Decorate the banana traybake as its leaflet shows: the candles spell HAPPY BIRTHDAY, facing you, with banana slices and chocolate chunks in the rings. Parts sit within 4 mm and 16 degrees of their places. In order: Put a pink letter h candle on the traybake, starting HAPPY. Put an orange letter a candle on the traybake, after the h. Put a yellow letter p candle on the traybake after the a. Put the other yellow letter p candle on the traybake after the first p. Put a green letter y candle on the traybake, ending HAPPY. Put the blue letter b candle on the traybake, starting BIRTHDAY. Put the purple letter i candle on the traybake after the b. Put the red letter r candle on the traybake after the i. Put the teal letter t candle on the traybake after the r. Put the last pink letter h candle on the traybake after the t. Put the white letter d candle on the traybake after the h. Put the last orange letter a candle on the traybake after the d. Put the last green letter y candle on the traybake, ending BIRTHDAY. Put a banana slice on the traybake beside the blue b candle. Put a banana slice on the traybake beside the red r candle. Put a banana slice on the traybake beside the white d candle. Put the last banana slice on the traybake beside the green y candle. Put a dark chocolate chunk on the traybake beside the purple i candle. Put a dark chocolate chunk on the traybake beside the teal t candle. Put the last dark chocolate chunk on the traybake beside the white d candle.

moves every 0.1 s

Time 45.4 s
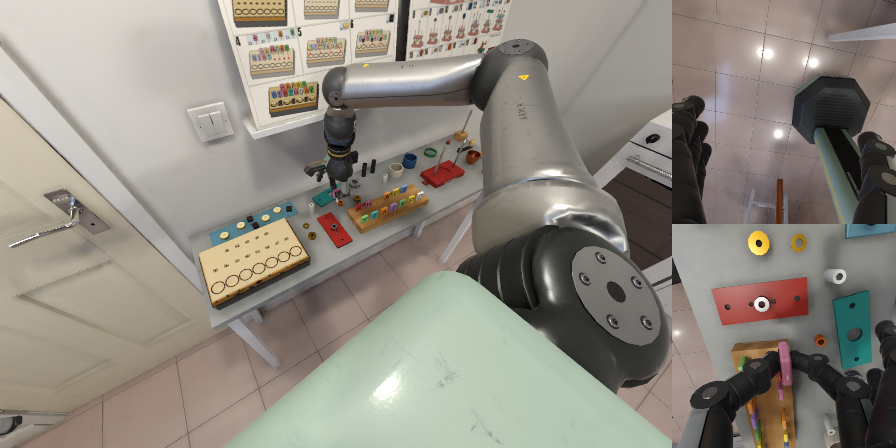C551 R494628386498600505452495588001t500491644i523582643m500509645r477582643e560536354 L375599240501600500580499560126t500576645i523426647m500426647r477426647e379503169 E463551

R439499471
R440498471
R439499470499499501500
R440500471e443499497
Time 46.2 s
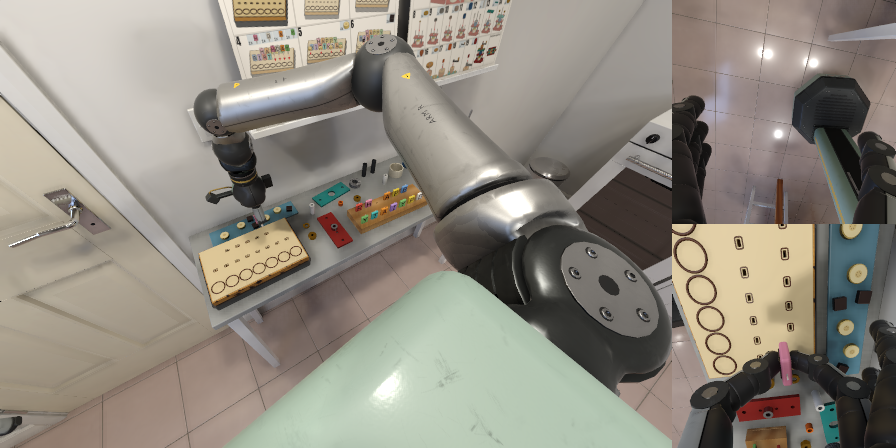C551 R439628361498600504450495586001t500491644i523578645m500509645r477578645e511534352 L375599239501600500580499560126t500576645i523426647m500426647r477426647e379503169 E463551

R444506473e441508474
R448513475e445512471
R464519483501499501500e461514477
R484521492e480516488
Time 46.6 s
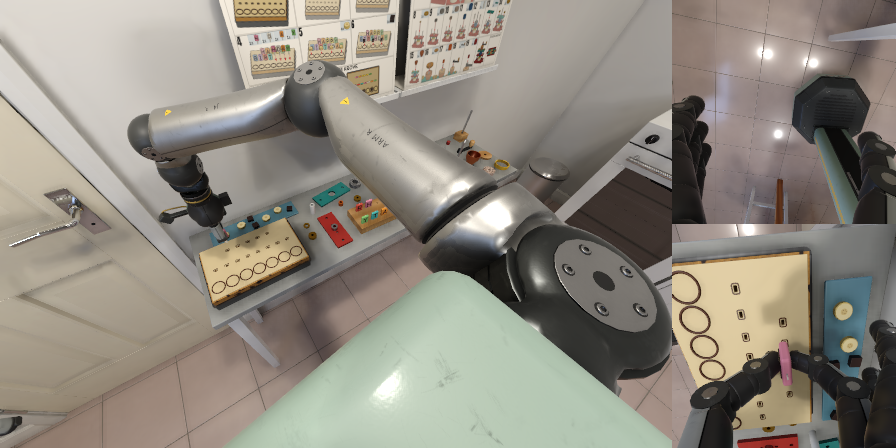C551 R417633350498600504449495586001t500491644i523578645m500509645r477578645e489539341 L375599240501600500580499560126t500576645i523426647m500426647r477426647e380503169 E463551

R499516499e494512497
hold
hold
hold
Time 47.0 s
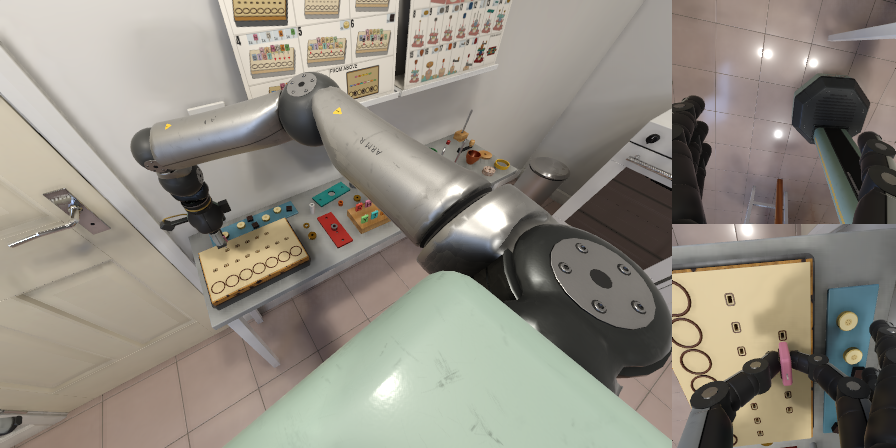C551 R416638350498600505449495586001t500491644i523578645m500509645r477578645e488542340 L375599239501600500580499560126t500576645i523426647m500426647r477426647e379503169 E463551

hold
hold
hold
R503500500
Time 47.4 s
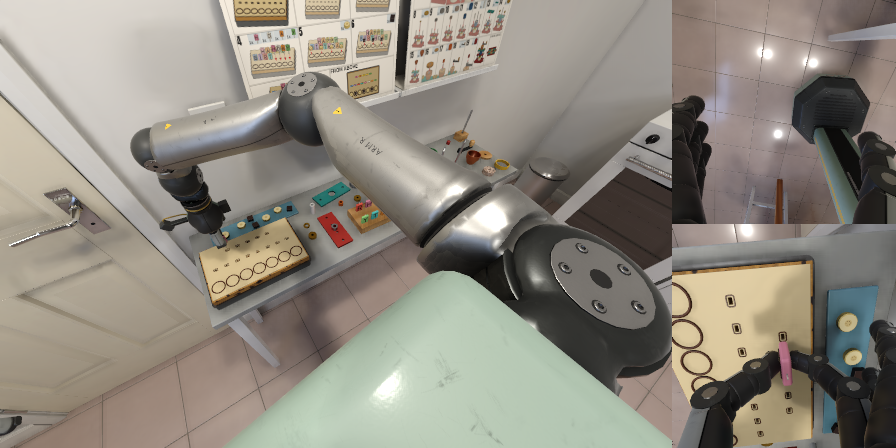C551 R416638350498600505449495586001t500491644i523578645m500509645r477578645e488542340 L375599240501600500580499560126t500576645i523426647m500426647r477426647e379503169 E463551

hold
R502499500
hold
hold
R501504499
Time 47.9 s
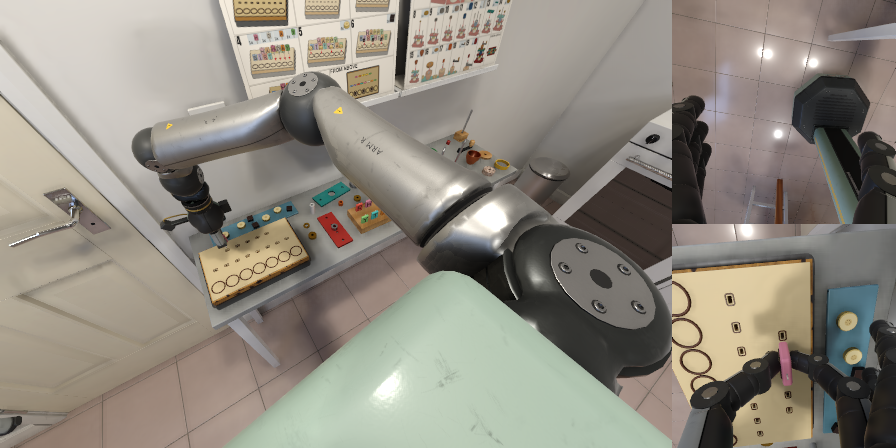C551 R417638350497600505449495586001t500491644i523578645m500509645r477578645e488542341 L375599240501600500580499560126t500576645i523426647m500426647r477426647e379503169 E463551

R501509498
R500508500
R499503503
hold
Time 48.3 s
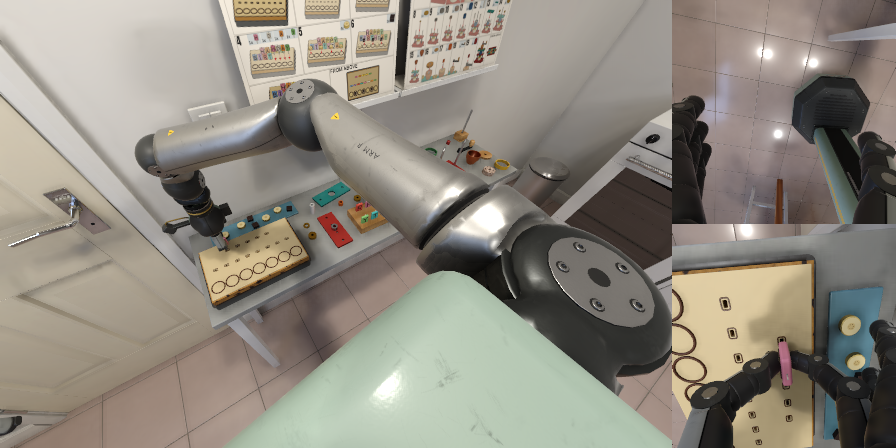C551 R416641351497600505449495586001t500491644i523578645m500509645r477578645e487544340 L375599240501600500580499560126t500576645i523426647m500426647r477426647e379503169 E463551

R502500498
R504501496
R504501496
R501500500
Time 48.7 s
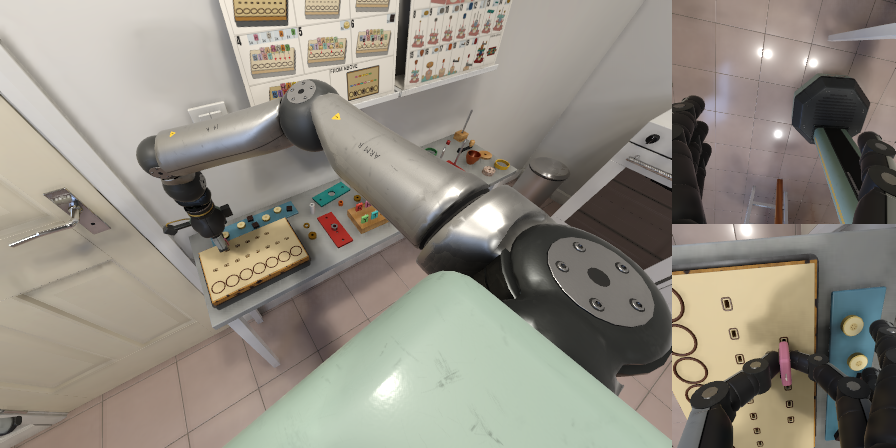C551 R416641350497600505449494586001t500491644i523578645m500509645r477578645e488544341 L375599240501600500580499560126t500576645i523426647m500426647r477426647e379503169 E463551

R499500504
R500501502
R502501499
hold
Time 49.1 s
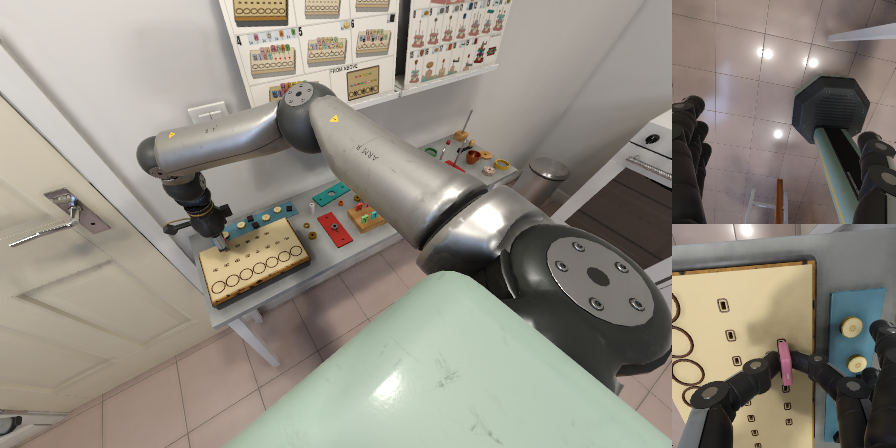C551 R416642350497600505449495586001t500491644i523578645m500509645r477578645e487545340 L375599240501600500580499560126t500576645i523426647m500426647r477426647e379503169 E463551

hold
R502499499
hold
R501500499
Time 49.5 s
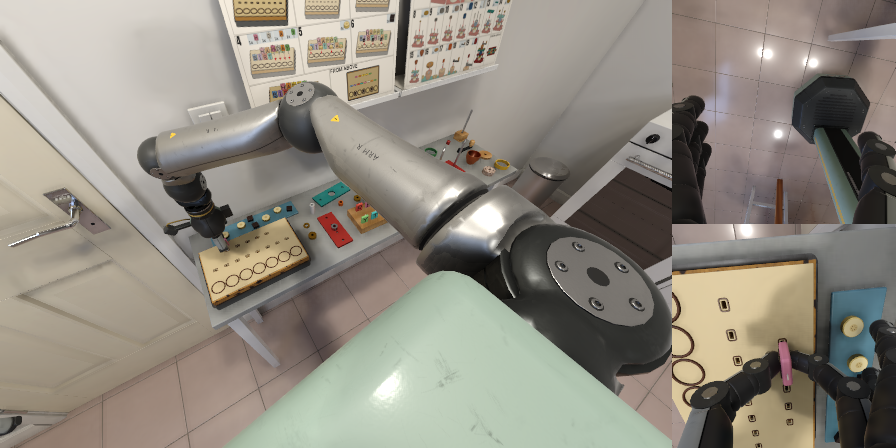C551 R416642350497600505449495586001t500491644i523578645m500509645r477578645e487545340 L375599240501600500580499560126t500576645i523426647m500426647r477426647e379503169 E463551

R502503499
R502507499t500518490m500470482
R502508499t500506497m500489495
R502506499t500499500m500500501
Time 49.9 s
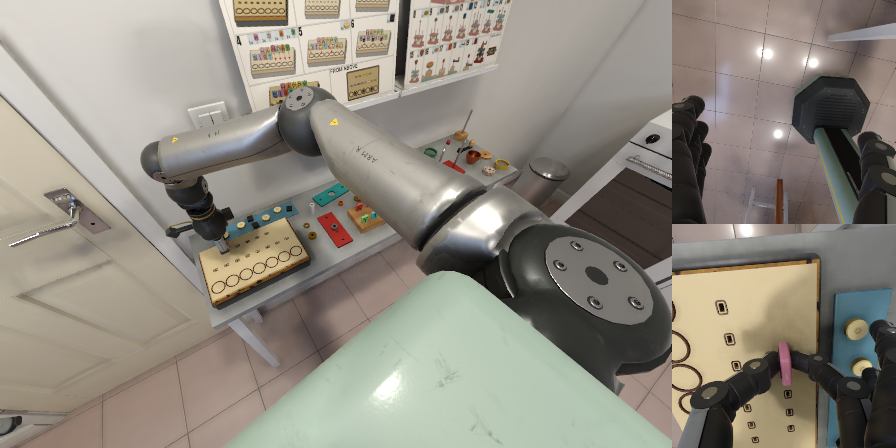C551 R416645350497600505449495586002t500490644i523578645m500510646r477578645e487546340 L375599240501600500580499560126t500576645i523426647m500426647r477426647e379503169 E463551

R502504499m500501500
R502502499
Rt500499500m500500499
Rt500497499m500502499
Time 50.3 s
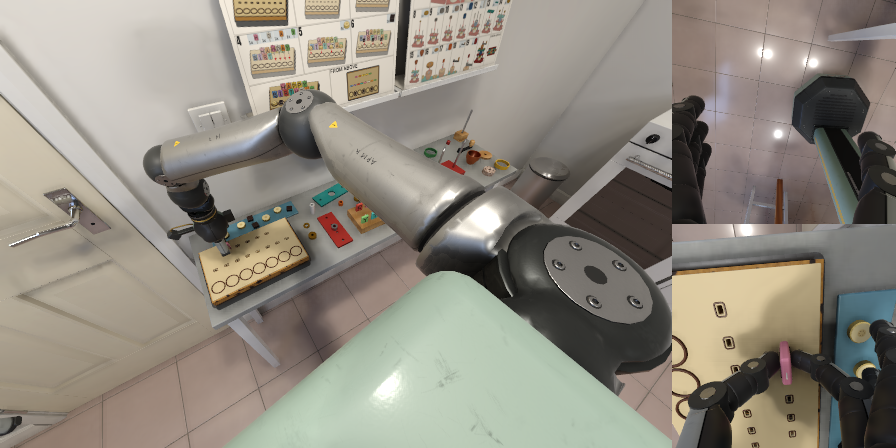C551 R416646350497600505449495586006t500488644i523578645m500512646r477578645e487547340 L375599240501600500580499560126t500576645i523426647m500426647r477426647e379503169 E463551

Rt500493500i500508496m500505500r500508496
Rt500493500i500514492m500506500r500514492
Rt500495501i500517489m500504501r500517489
Ri500515489r500515489
